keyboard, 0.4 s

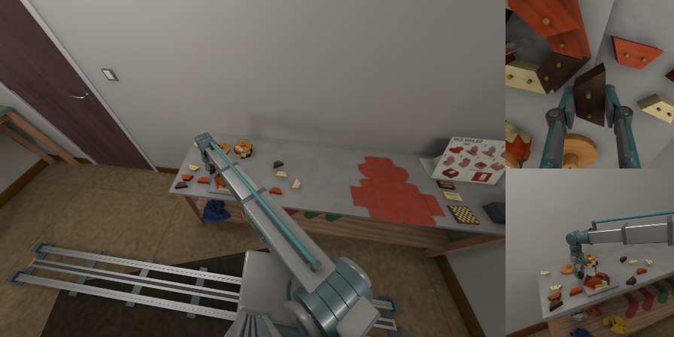R -245 814 617, 0 100 0, -98 0 -18, 32. Base. Camera 899, 0 80 60, 100 0 0

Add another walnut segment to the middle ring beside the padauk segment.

> d20 r9 s19 e9 x32
